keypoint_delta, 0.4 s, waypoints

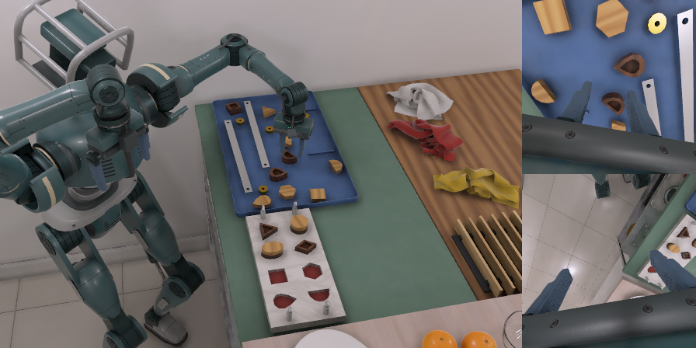R -283 796 874, 0 100 0, 61 0 79, 110. L 100 1131 1328, 0 100 -1, -94 0 33, 48. Base. Camera 1239, 0 68 73, 100 0 0

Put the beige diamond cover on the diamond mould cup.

R500500500500500500500500500 L489518627497501489503501514
